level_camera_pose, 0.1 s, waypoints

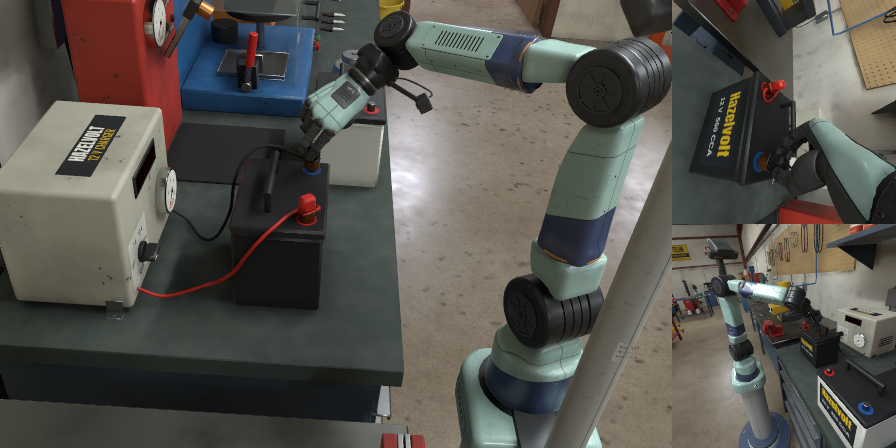R -1 599 1024, -42 87 24, -54 -3 -84, 14, tips 15 33 124, 23 62 125, 7 63 125, -10 42 56, -22 42 51. Camera 824, 4 60 80, 100 -6 0
R500650506458587524446497416014t500500500i500500500m500500500r500500500l500500500

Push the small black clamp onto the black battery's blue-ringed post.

R500653506458587524446497416000t503522492i498488496m499489495
